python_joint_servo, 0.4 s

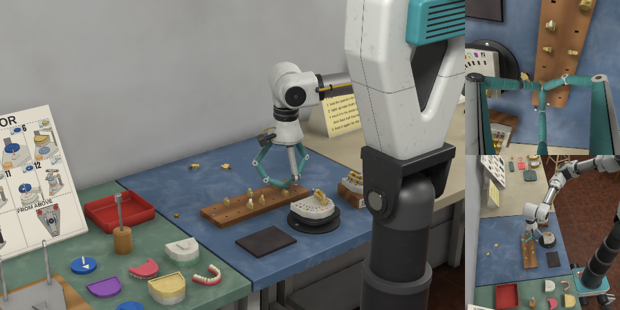R joints 46 39 -75 103 54 -84 83, 503 -154 16, 0 0 -100, 93 -36 0, 4, tips 0 -9 167, 7 4 167, -7 3 167. Torso joints 515. Base. Camera -753 878 869, 74 -52 -42, -58 -82 -1
arm.servo_j([0.795, 0.672, -1.311, 1.801, 0.936, -1.467, 1.454])
arm.gripper.move(0.004)
arm.move_thumb(0.000, -0.009, 0.167)
arm.move_index(0.007, 0.004, 0.167)
arm.move_middle(-0.007, 0.003, 0.167)
torso.move(0.515)
base.move(0.000, 0.000, 0.000)

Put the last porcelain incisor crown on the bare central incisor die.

arm.servo_j([0.788, 0.668, -1.314, 1.788, 0.928, -1.456, 1.449])
arm.gripper.move(0.000)
arm.move_thumb(0.000, -0.007, 0.166)
arm.move_index(0.003, 0.002, 0.165)
arm.move_middle(-0.004, 0.002, 0.166)
